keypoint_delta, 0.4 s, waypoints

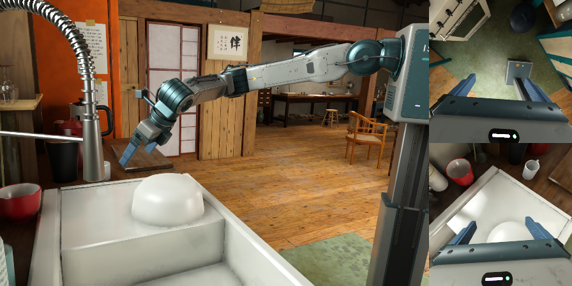R -203 239 822, -53 81 24, 35 -4 94, 110. L 909 22 412, 0 100 0, -94 0 33, 110. Camera 1373, 1 24 97, 100 -4 0

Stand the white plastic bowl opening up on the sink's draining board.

R436503567547542565667524470 L500500500500500500500500500
